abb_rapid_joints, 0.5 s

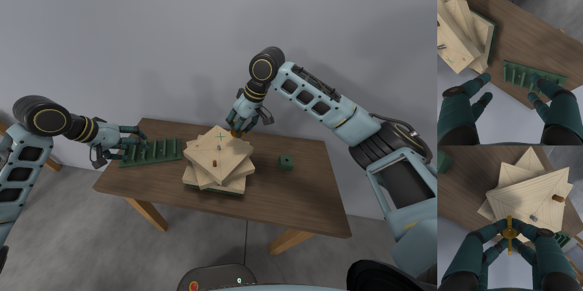R joints 72 35 -60 92 79 -97 -65, 523 -118 208, 7 20 -98, -45 88 15, 0, tips 19 -9 131, 19 7 131, -19 8 130, -19 -9 131. L joints 28 47 -14 118 68 -94 -43, 487 218 199, 32 -36 -87, -9 91 -41, 61, tips 19 39 131, 19 -39 131, -19 -39 131, -19 39 131. Torso joints 706. Base. Head -6 50. Camera 131 -8 602, 64 -7 -77, -11 -99 0
T_ROB_R: MoveAbsJ [71.8,34.7,-60.4,92.2,79.3,-97.3,-64.6], vmax, fine, tool0;
T_ROB_R: g_MoveTo 0.0;
T_ROB_R: Set_thumb [18.6,-8.6,130.7];
T_ROB_R: Set_index [18.6,7.5,131.2];
T_ROB_R: Set_middle [-18.6,7.7,130.3];
T_ROB_R: Set_ring [-18.6,-8.6,130.6];
T_ROB_L: MoveAbsJ [28.3,46.9,-14.4,117.8,68.2,-94.3,-43.1], vmax, fine, tool0;
T_ROB_L: g_MoveTo 61.4;
T_ROB_L: Set_thumb [18.6,38.8,131.1];
T_ROB_L: Set_index [18.6,-38.8,131.2];
T_ROB_L: Set_middle [-18.6,-38.8,131.4];
T_ROB_L: Set_ring [-18.6,39.1,131.3];
Set_torso [706.1];
Set_base [0.0,0.0,0.0];
Set_head [-6.3,49.9];

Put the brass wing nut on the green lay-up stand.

T_ROB_R: MoveAbsJ [79.3,19.5,-71.9,85.1,78.6,-103.1,-72.4], vmax, fine, tool0;
T_ROB_R: Set_thumb [18.6,6.9,122.8];
T_ROB_R: Set_index [18.6,-16.9,116.6];
T_ROB_R: Set_middle [-18.6,-13.6,117.9];
T_ROB_R: Set_ring [-18.6,14.4,117.5];
T_ROB_L: MoveAbsJ [28.2,46.9,-14.3,117.8,68.2,-94.3,-43.1], vmax, fine, tool0;
T_ROB_L: g_MoveTo 62.0;
T_ROB_L: Set_thumb [18.6,38.9,131.2];
T_ROB_L: Set_index [18.6,-39.5,131.1];
T_ROB_L: Set_middle [-18.6,-38.6,131.2];
T_ROB_L: Set_ring [-18.6,39.4,130.8];
Set_base [0.0,-0.1,0.0];
